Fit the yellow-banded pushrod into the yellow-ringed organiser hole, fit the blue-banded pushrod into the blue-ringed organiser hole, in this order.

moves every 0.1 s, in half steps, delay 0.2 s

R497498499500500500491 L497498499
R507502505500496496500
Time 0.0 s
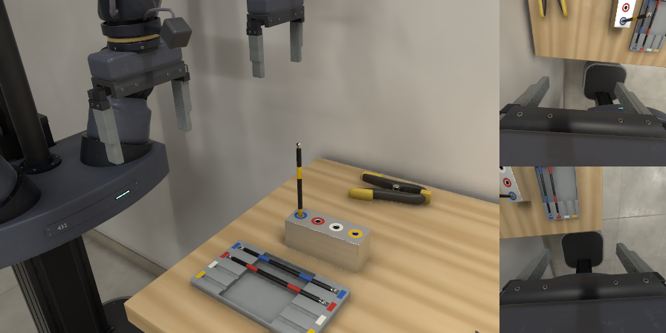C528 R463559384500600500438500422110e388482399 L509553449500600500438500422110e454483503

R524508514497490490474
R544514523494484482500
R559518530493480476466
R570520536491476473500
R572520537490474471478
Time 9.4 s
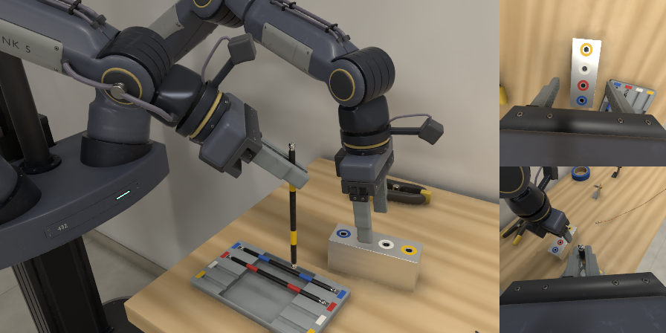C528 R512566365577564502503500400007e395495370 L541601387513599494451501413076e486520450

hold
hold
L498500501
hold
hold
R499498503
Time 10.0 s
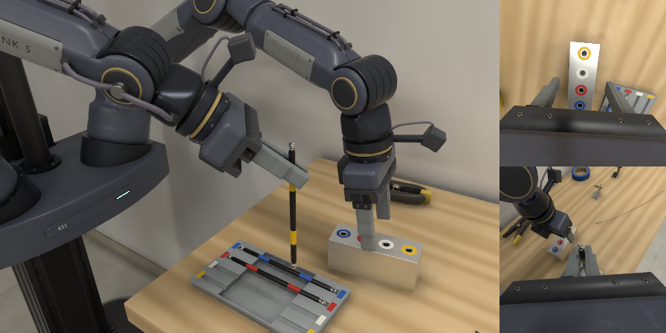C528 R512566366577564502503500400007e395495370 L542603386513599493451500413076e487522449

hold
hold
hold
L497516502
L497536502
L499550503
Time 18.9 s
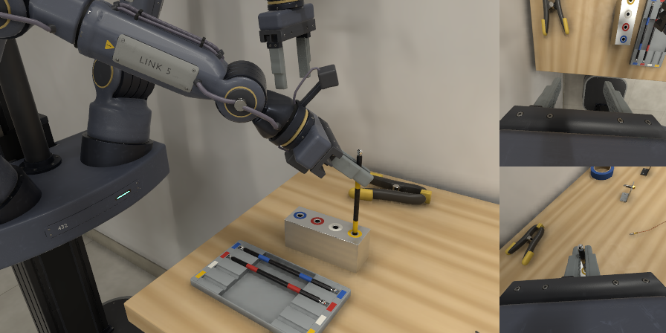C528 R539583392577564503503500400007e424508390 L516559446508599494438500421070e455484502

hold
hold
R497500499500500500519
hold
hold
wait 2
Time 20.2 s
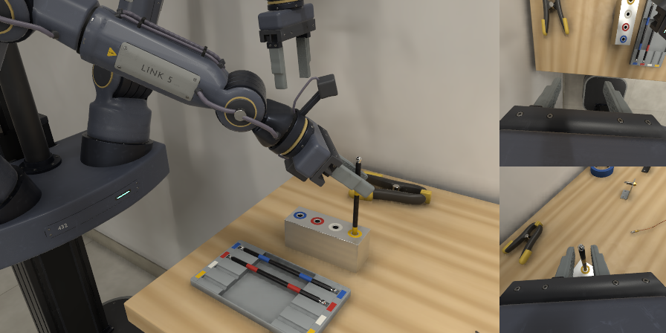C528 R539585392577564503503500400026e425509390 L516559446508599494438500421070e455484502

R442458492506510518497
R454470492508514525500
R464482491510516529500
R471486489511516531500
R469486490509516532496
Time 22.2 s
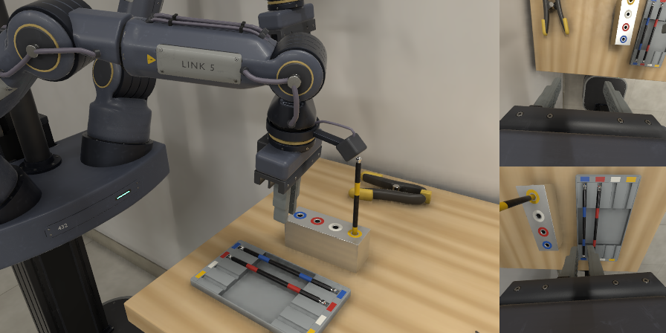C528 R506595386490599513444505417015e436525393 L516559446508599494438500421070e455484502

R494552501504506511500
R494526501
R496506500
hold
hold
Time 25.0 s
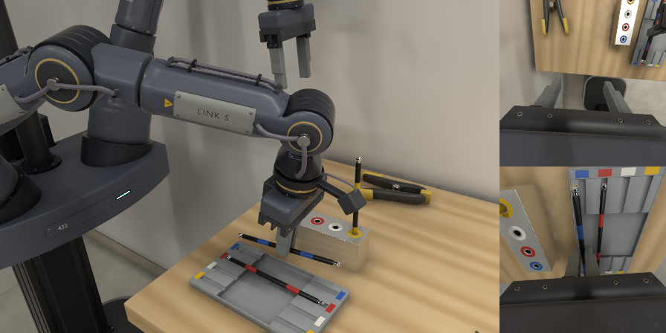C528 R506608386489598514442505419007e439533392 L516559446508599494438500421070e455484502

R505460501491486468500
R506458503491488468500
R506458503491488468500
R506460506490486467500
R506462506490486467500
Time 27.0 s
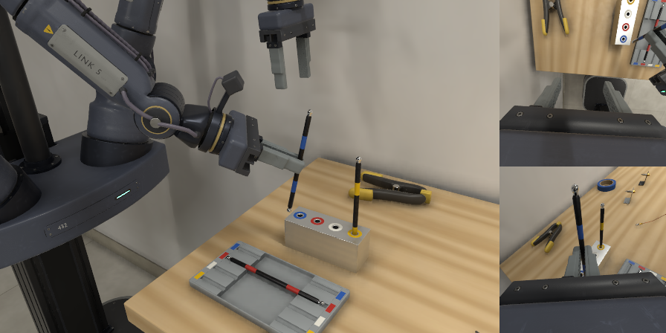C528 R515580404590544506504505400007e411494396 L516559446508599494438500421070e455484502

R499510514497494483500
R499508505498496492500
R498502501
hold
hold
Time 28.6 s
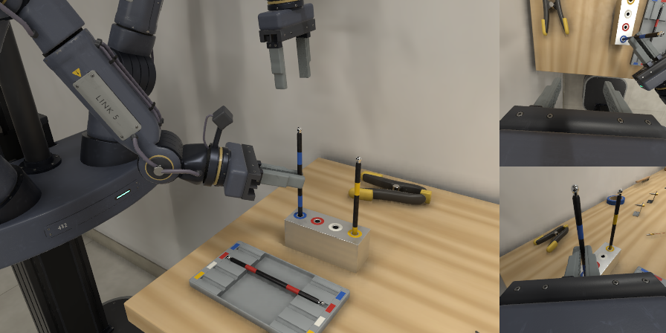C528 R516591408595530510511500401007e423504396 L516559446508599494438500421070e455484502

R496516500
hold
hold
hold
R497500499500500500512
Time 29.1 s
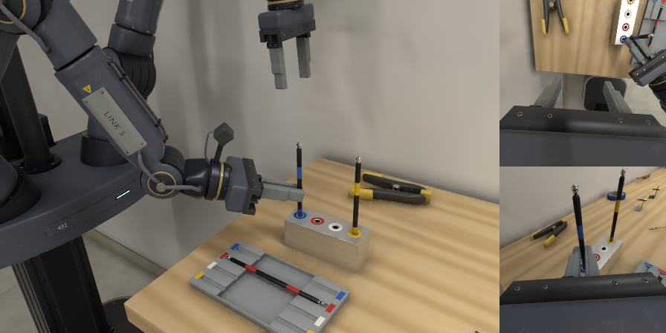C528 R516596408595530510511500401007e426508396 L516559446508599494438500421070e455484502

hold
hold
hold
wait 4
R490494499
R473488497
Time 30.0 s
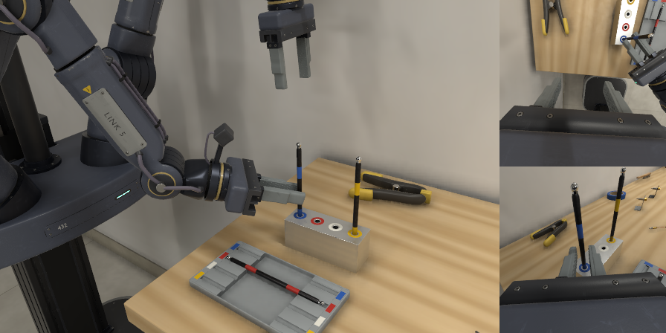C528 R515597407595530510511500401019e426509396 L516559446508599494438500421070e455484502

R456482496
R441472495
R436466493
R436458493
R448460494
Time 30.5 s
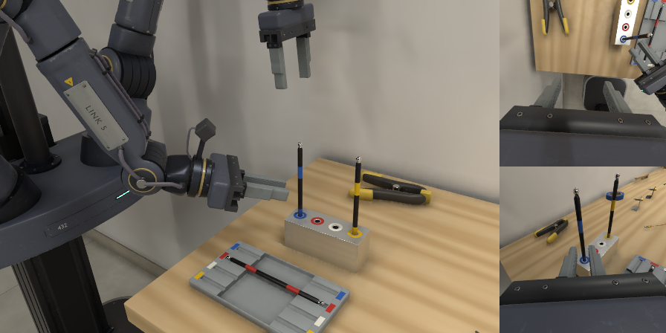C528 R507593407595530510511500401019e421503395 L516559446508599494438500421070e455484502

R460468495
R476480498
hold
hold
hold
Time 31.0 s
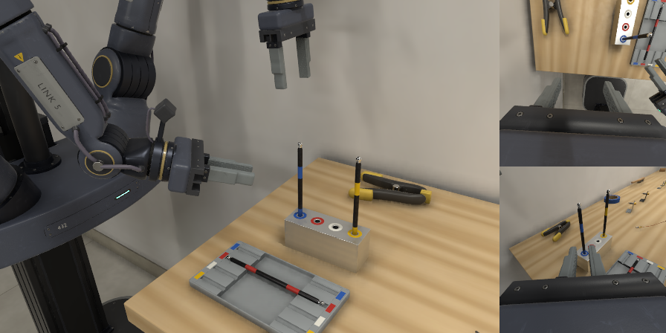C528 R495585405595530510511500401019e410495393 L516559446508599494438500421070e455484502

hold
hold
hold
hold
hold
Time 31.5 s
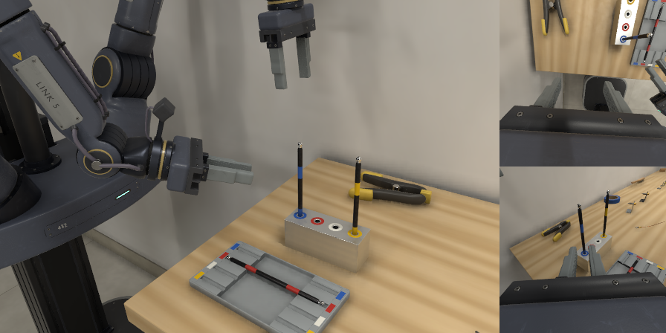C528 R495584405595530510511500401019e410494393 L516559446508599494438500421070e455484502

hold
hold
hold
hold
hold
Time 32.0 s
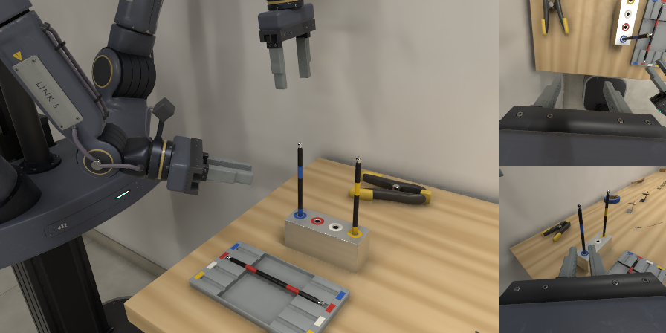C528 R495584405595530510511500401019e410494393 L516559446508599494438500421070e455484502

done
